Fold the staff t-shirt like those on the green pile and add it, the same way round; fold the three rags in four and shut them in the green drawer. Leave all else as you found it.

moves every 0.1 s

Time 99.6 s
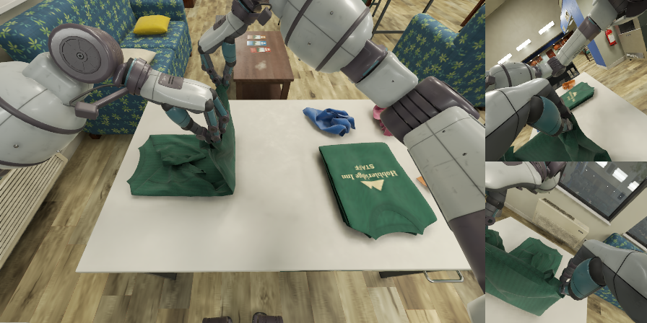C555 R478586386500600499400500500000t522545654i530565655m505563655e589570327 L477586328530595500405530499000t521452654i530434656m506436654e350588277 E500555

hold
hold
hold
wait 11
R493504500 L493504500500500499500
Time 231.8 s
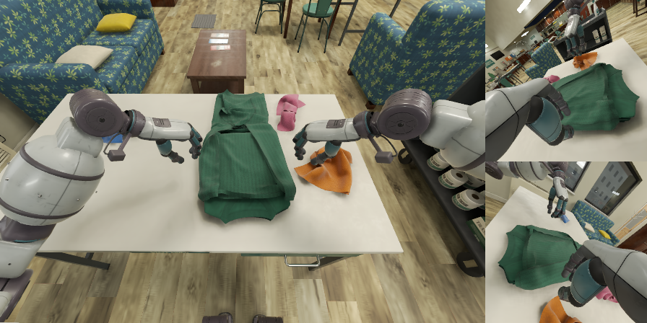C555 R545622340493600504413492548022t522537653i530579655m506580654e661555256 L453623340507600503412508453023t521464653i530421654m506421654e363623251 E500555

R480502493498491497500 L523502494499508503500
R474503493498489496500 L529503492498510504500
R472507493498488495500 L531505492498512505500
R471508493498487494500 L530506492498514505500
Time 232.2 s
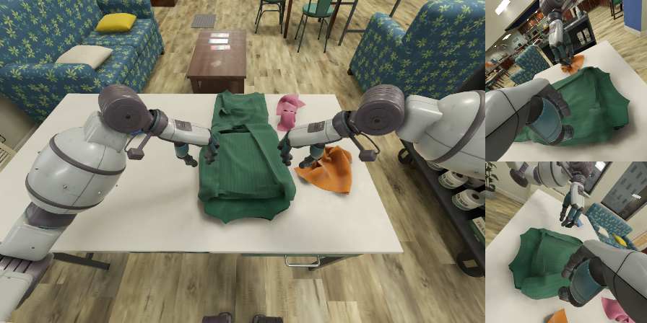C555 R535624336500600501406499534022t522537653i530579655m506580654e656559267 L464625337500600501406500467023t521464653i530421654m506421654e368623260 E500555

R472511493498487495500 L528509491498513505500
R474514494498489496500e482510530 L525513491498510504500
R479521495499494498500e485510521 L519519493499506502500
R484525496500498499500 L514524494e510512493
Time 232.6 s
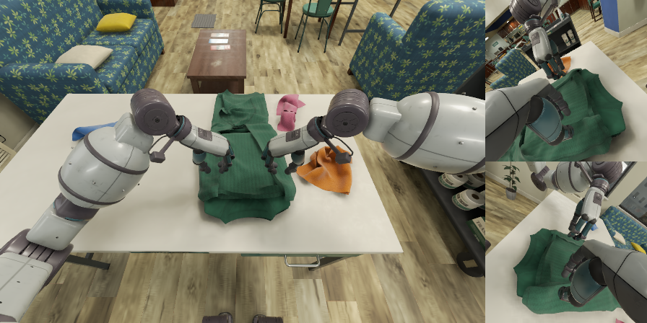C555 R525632334505600499402505521022t522537653i530579655m506580654e649565279 L474632334495600499402495479023t521464653i530421654m506421654e375625267 E500555

R492526496 L507525496e506512487
R498523498 L502523498
R501517500 L498517500
R502513500 L497513500
